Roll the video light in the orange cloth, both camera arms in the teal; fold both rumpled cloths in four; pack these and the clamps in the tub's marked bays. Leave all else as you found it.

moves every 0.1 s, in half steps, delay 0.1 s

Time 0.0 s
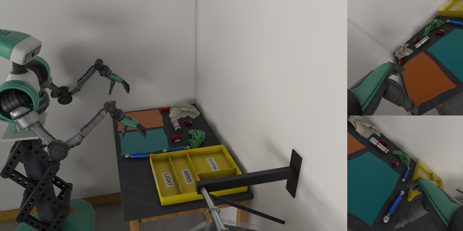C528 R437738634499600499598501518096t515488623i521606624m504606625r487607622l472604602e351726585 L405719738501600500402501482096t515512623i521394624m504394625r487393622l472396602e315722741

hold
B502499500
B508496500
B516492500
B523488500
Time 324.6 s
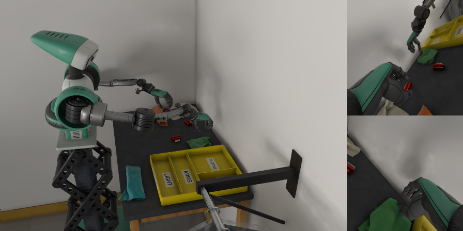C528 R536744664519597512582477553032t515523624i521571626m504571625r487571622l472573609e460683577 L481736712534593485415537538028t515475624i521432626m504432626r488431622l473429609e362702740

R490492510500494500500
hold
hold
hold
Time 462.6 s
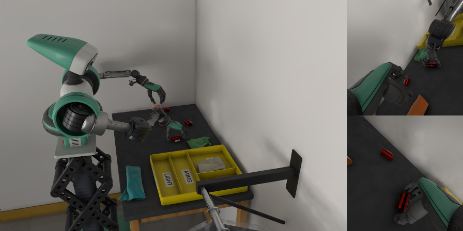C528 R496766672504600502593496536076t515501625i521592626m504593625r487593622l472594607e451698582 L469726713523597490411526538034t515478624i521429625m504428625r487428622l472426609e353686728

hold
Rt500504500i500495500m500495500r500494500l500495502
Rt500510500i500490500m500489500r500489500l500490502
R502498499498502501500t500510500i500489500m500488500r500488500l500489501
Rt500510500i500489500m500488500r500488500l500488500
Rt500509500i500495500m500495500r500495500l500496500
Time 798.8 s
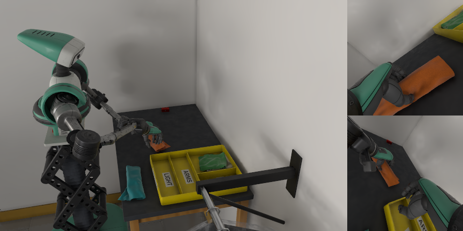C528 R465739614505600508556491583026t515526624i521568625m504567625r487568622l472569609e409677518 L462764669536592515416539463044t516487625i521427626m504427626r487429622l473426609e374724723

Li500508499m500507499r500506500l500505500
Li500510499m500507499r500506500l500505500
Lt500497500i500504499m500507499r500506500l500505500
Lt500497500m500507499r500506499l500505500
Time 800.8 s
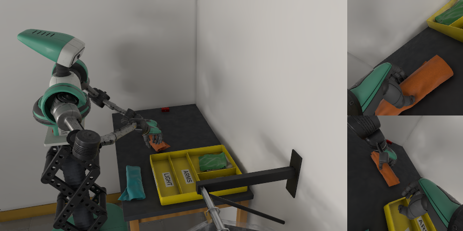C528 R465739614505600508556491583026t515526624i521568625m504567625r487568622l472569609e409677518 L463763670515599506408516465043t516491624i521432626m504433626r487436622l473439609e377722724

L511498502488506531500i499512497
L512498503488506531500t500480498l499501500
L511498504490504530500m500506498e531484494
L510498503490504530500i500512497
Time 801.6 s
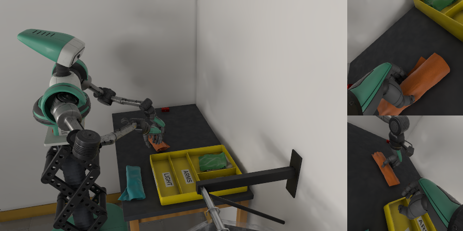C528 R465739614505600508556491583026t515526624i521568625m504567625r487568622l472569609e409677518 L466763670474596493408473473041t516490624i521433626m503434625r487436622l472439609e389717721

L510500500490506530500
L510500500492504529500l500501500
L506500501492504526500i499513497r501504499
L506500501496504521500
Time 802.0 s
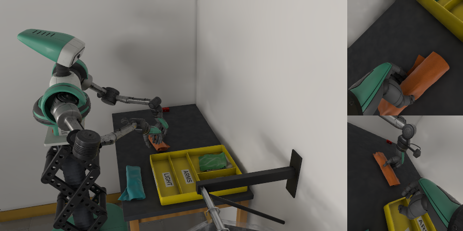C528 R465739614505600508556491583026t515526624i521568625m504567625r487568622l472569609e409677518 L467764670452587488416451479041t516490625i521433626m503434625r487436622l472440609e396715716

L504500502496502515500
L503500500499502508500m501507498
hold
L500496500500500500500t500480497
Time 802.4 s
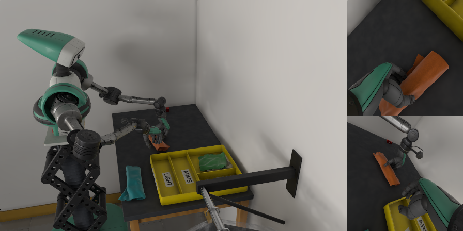C528 R465739614505600508556491583026t515526624i521568625m504567625r487568622l472569609e409677518 L468764670444582487420442482041t517490625i521433626m504434626r488436622l472440609e400712712

hold
hold
hold
Lr500503499
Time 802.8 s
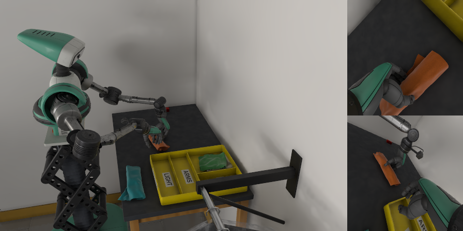C528 R465739614505600508556491583026t515526624i521568625m504567625r487568622l472569609e409677518 L468764671444582487420442482041t517490624i521433627m504434626r488436622l472440609e400712712

L501496502t499485499i500505498m500500499r500497500l499494502
L503494500t499496500i500491500m500488500r500485500l499482502
L504492502t499504500i500482499m500483500r500480500l500475500
L506490501t499507500i500483499m500482499r500485500l501479498
L506490501m500489499r500489499
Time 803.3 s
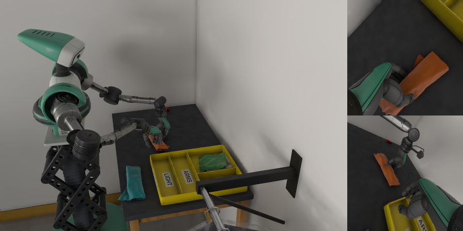C528 R465739614505600508556491583026t515526624i521568625m504567625r487568622l472569609e409677518 L468763671444582487420442481049t516487624i521423626m504423626r487423623l471423611e400712712

L503488500501498492500i500496500l501495499
L500488500505498484500m500499500
L496490501506496478500
L492492499506496475500
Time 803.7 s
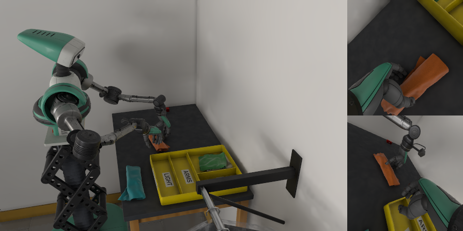C528 R465739614505600508556491583026t515526624i521568625m504567625r487568622l472569609e409677518 L469761671449585487418447480067t515494624i521412626m504412625r487412622l472411609e399712714

L489494498508496474500
L489496496510496473500
L489496496508496471500
L489496498509496468500e468508527
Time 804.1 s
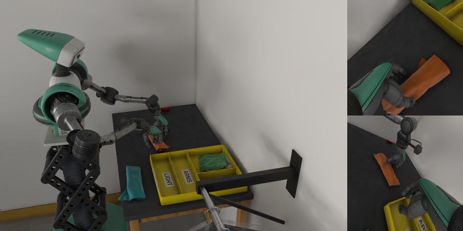C528 R465739614505600508556491583026t515526624i521568625m504567625r487568622l472569609e409677518 L468760670465593491410464475067t515494624i521412626m504412625r487412622l473411609e393715718

L488496497509496468500
L488498497510496467500
L486500495512496469500
L486500495512496469500
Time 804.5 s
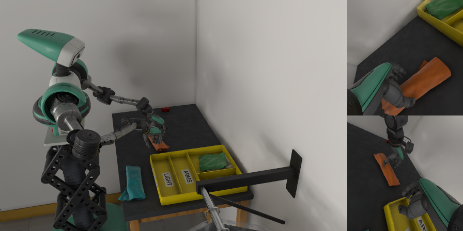C528 R465739614505600508556491583026t515526624i521568625m504567625r487568622l472569609e409676518 L467759670487599496405487471067t515494624i521412626m504412625r487412622l473411609e386717723

L488498494512494469500
L488502494512494469500
L488502494510496470500
L489502496511498472500
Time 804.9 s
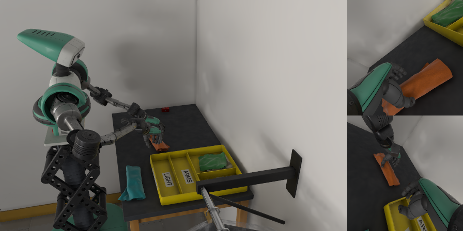C528 R465739614505600508556491583026t515526624i521568625m504567625r487568622l472569609e409676518 L465759669510599504406510467067t515494624i521412626m504412625r487412622l473411609e381720724

L489502496511496474500
L492504496509496476500
L494504495509498478500
L495504496508498481500e494504499
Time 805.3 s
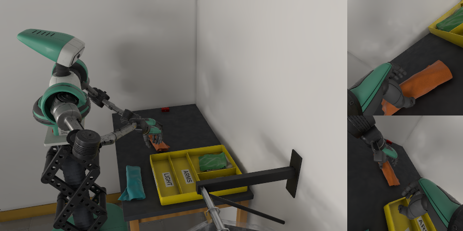C528 R465739614505600508556491583026t515526624i521568625m504567625r487568622l472569609e409676518 L463760668528595510411530466067t515494624i521412626m504412625r487412622l473411609e376722724

L497510500506498488500
L502514503
L507516502
L507514502
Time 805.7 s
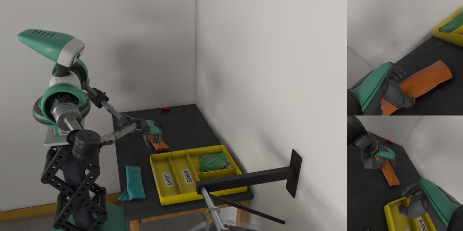C528 R465739614505600508556491583026t515526624i521568625m504567625r487568622l472569609e409677518 L463761668537592515414539467067t515494624i521412626m504412625r487412622l473411609e376723724

hold
hold
L500500500
hold
hold
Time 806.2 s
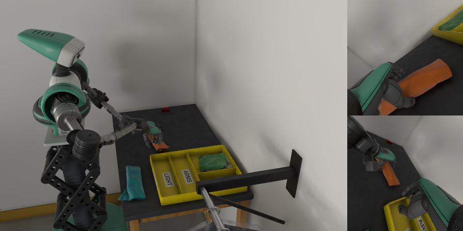C528 R465739614505600508556491583026t515526624i521568625m504567625r487568622l472569609e409677518 L464763669536592515414539467067t515494624i521412626m504412625r487412622l473411609e376723724

Lt500495500i500502499m500505500r500505500l500503500
Ll500503500
Lt500495500i500504500m500505500r500505500l499502499
Lt500496500i500506500m500505500r500505500
Lt500496500m500505500r500505500
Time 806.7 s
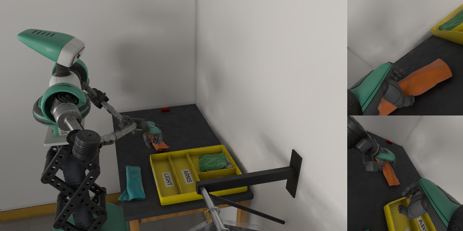C528 R465739614505600508556491583026t515526624i521568625m504567625r487568622l472569609e409677518 L464763669536592515414539467059t515490624i521415625m504417625r487417622l473416611e376723724

Lt500496500i500505500m500505500r500505500l500503500
Lt500496500i500505500m500505500r500505500l500506500
Lt500496500i500505500m500505500r500505500l500506500
Lt500496500i500505500m500505500r500505500l500505500
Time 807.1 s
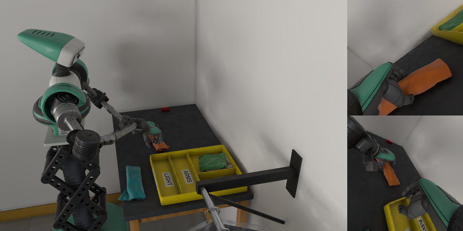C528 R465739614505600508556491583026t515526624i521568625m504567625r487568622l472569609e409677518 L464763669536592515414539467048t515486624i521422625m504423625r487423622l473418609e376723724

Lt500495500i500505500m500505500r500505500l500505500
Li500505500m500506500r500505500l500505500
Lt500499500i500505500m500506500r500506500l500505500
Li500505500m500507499r500506499l500505500
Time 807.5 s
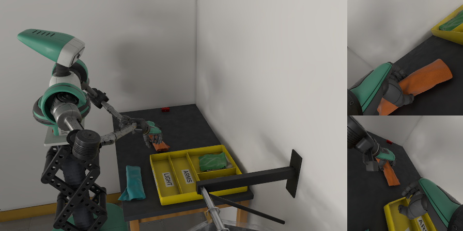C528 R465739614505600508556491583026t515526624i521568625m504567625r487568622l472569609e409677518 L464763669537592515414539467045t515486625i521426626m504426626r487427622l473425609e376723724

Li500506500m500507499r500507499l500505500
Li500506500m500507499r500507499l500505500
Lt500497499i500507499m500507499l500505500
Lt500497499i500508499m501501499r501506500l500505500
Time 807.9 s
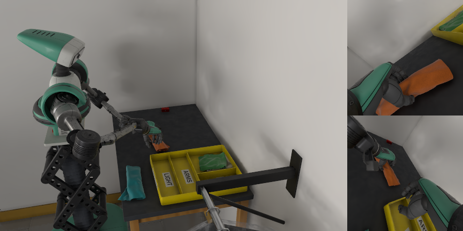C528 R465739614505600508556491583026t515526624i521568625m504567625r487568622l472569609e409677518 L465763669537592515414540467045t515490625i521430626m503430626r487432622l473431609e376723724

Li500508499r501506500l500505500
Lt499493500i500504499m500503499l500502500
L497504500498500501500t500487500i500506498m500504499r500504499
Lt500482499i499509498m500505499r500505498
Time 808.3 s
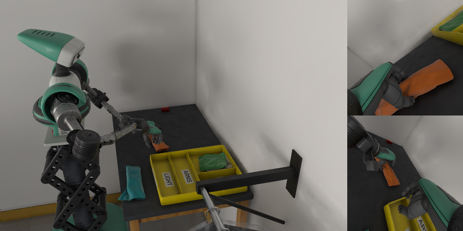C528 R465739614505600508556491583026t515526624i521568625m504567625r487568622l472569609e409677518 L465763669537592515414540467045t516492624i521432626m504432625r487434623l473437609e376723724

Lt500480498i499510497m500506498
Lm500506499l500501500
Lr501504499
hold
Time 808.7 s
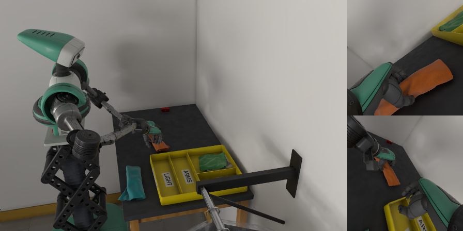C528 R465739614505600508556491583026t515526624i521568625m504567625r487568622l472569609e409677518 L464763669537592514414539467043t516490624i521432626m504432625r487434622l473437609e376723724

Lt500481498
hold
Lt500481498i500511498
L503504500496502508500
L506504501495504516500
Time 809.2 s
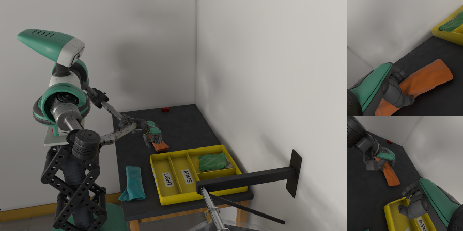C528 R465739614505600508556491583026t515526624i521568625m504567625r487568622l472569609e409677518 L464763669537592514414539467043t516490624i521432626m504432626r488434622l473438609e376723724

L508504504491504524500t500480498m500507498l500501500
L510504503490504530500
L512504503488506531500t500486499i500509498m501506499r500503499
L512504503490508533500t500488499i500508498m501505499
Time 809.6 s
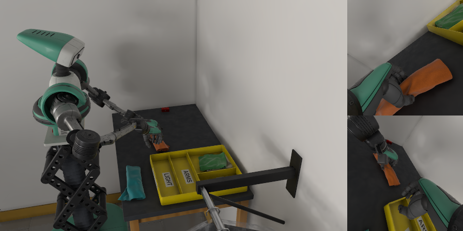C528 R465739614505600508556491583026t515526624i521568625m504567625r487568622l472569609e409677518 L466762669521597508408523467042t516489625i521432626m503433626r488435622l473439609e378722724

L511504502488508534500e528484501
L510504500488508534500e530484497
L510504500490506533500e529486496
L508504501490506533500
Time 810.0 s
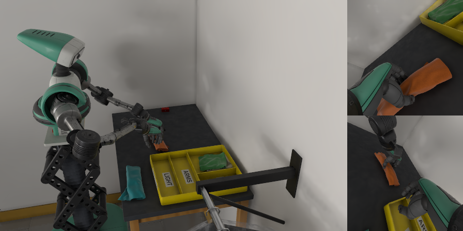C528 R465739614505600508556491583026t515526624i521568625m504567625r487568622l472569609e409677518 L467762669499600500404499472042t516490625i521432626m504433626r488436622l473439609e383719724

L510504503490506533500
L511504502490508533500
L511504502491508532500
L510504500491506532500
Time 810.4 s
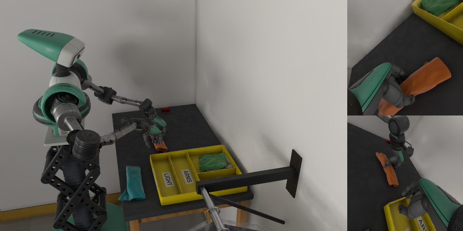C528 R465739614505600508556491583026t515526624i521568625m504567625r487568622l472569609e409677518 L469763670477597495406476477042t516490625i521432626m504433626r488436622l473439609e390716722

L510504500491506532500t499486499
L510504500493506530500t500485498i500509498m500505498
L507504500494506529500t500484498
L506504501495506526500t500488499i500507499m500504499
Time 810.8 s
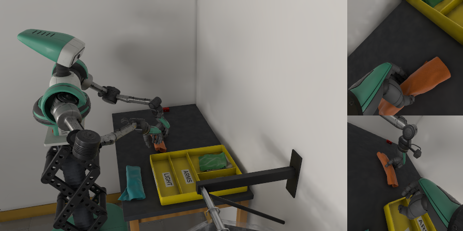C528 R465739614505600508556491583026t515526624i521568625m504567625r487568622l472569609e409677518 L470764670456589491412455483041t516489624i521433626m504433626r488436622l473439609e397713716

L506504501496506521500
L504504499496504515500m500504499
Lt500487499l500501500
L500502500500500503500i500507498
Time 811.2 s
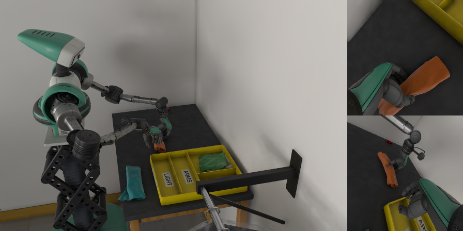C528 R465739614505600508556491583026t515526624i521568625m504567625r487568622l472569609e409677518 L471764670443582491419443487041t516490624i521433626m504434626r488437622l473439609e402710711

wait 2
Lm500504499
hold
L498500501t500489499i500504499m500502499r500498500l499498501
L500498500t500495500i500494500m500493500r500489501l499490502
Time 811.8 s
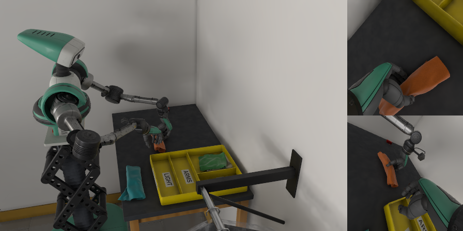C528 R465739614505600508556491583026t515526624i521568625m504567625r487568622l472569609e409677518 L471764670443582491419442487041t515490624i521433626m504434626r488437622l473439609e403710710

L501498502t500502500i500484500m500483500r500484501l498477501
L503496500t499505500i500481500m500483500r500480500l498477500
L504494502m500486499r500487499l501486498
L506494501t500504500r500492499l502492498
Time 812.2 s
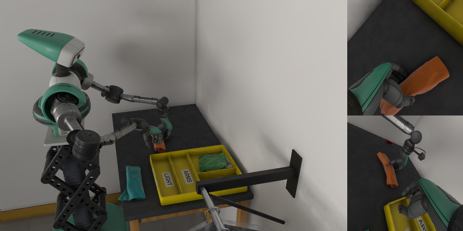C528 R465739614505600508556491583026t515526624i521568625m504567625r487568622l472569609e409677518 L471763670443582491419442487060t515492624i521417626m504417626r488418622l470416611e403710710

L506494501t500501500i500495499
L506492501r500498500
L506490501t500499500
L506490501i500501500
